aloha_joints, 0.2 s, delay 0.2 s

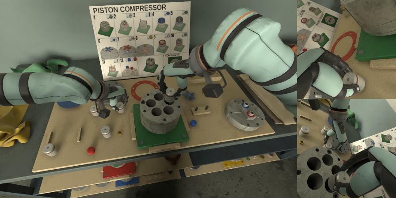R joints 74 50 -31 124 108 -106 59, 462 -68 172, 0 0 -100, 59 80 0, 21, tips 13 22 104, 20 55 105, 4 58 105. L joints 90 65 -79 121 74 -61 68, 508 96 47, 0 0 -100, -80 60 0, 22, tips 13 -22 104, 17 -56 105, 3 -57 104. Torso joints 155. Base. Head -1 37. Camera 207 -1 460, 63 -1 -78, -2 -100 0
[1.564, 1.138, -1.376, 2.114, 1.299, -1.071, 1.186, 0.27, 0.013, -0.022, 0.104, 0.017, -0.056, 0.105, 0.003, -0.057, 0.104, 1.291, 0.870, -0.542, 2.161, 1.887, -1.854, 1.031, 0.26, 0.013, 0.022, 0.104, 0.020, 0.055, 0.105, 0.004, 0.058, 0.105, 0.155, 0.000, 0.000, 0.000, -0.017, 0.646]

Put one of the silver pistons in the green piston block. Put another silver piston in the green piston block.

[1.564, 1.138, -1.376, 2.114, 1.299, -1.072, 1.187, 0.09, 0.014, -0.046, 0.095, 0.017, -0.038, 0.098, 0.003, -0.049, 0.102, 1.253, 0.865, -0.543, 2.171, 1.851, -1.839, 1.011, 0.08, 0.016, 0.046, 0.095, 0.017, 0.038, 0.099, 0.004, 0.049, 0.102, 0.155, 0.000, 0.000, 0.000, -0.017, 0.645]
